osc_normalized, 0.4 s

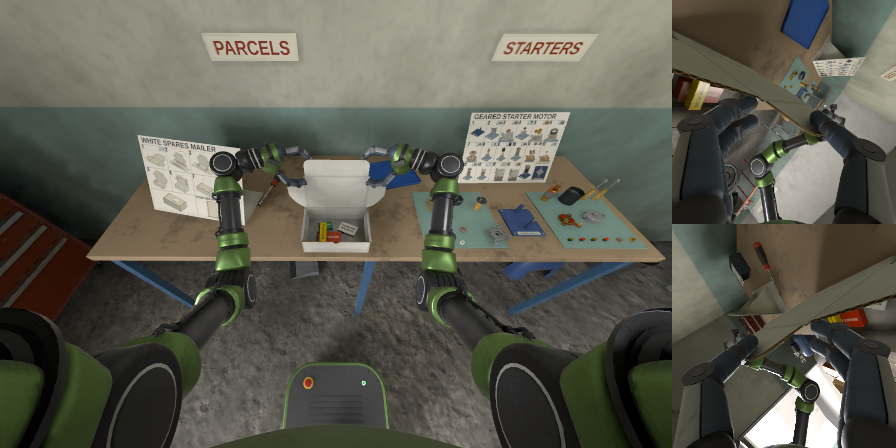R 695 -102 1106, 18 82 -54, -45 -42 -79, 58, tips 0 -38 145, 12 37 147, -12 37 147. L 697 99 1105, 16 -82 -54, 44 -43 79, 57, tips 0 38 145, 12 -37 146, -12 -37 146. Base. Head 0 53. Camera 111 0 1589, 60 0 -80, 0 -100 0

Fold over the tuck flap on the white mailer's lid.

[-0.049, 0.008, -0.010, -0.108, -0.342, 0.016, 0.08, 0.000, 0.000, 0.000, 0.000, 0.000, 0.000, 0.000, 0.000, 0.000, -0.044, -0.003, -0.011, 0.094, -0.354, -0.019, 0.08, 0.000, 0.000, 0.000, 0.000, 0.000, 0.000, 0.000, 0.000, 0.000, 0.000, 0.000, 0.000, 0.000, 0.000]
